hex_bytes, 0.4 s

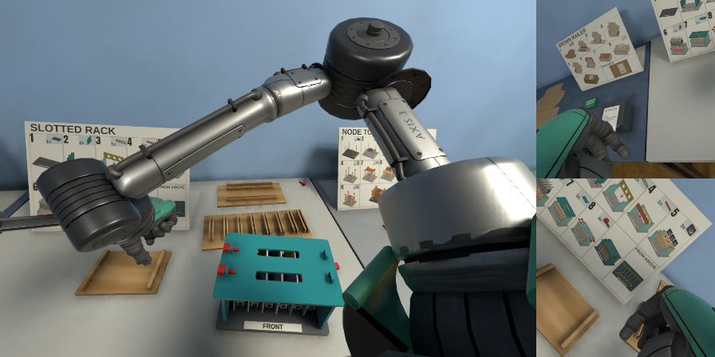R -187 329 230, 0 100 0, -29 0 96, 14, tips 15 26 124, 15 67 125, 6 43 74, -10 40 66, -22 39 60. L -477 178 -79, 2 100 -1, 64 -1 -77, 19, tips 15 -23 124, 15 -71 125, 7 -43 74, -10 -40 66, -21 -39 60. Base. Head -40 29. Camera 1304, 5 57 82, 100 -9 0

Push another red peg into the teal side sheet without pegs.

356B5F9268007F4ACDD90800800800800800800800800800800800800800800800800800800800800800CCE800800800800800800800800800800800800800800800800800800800800
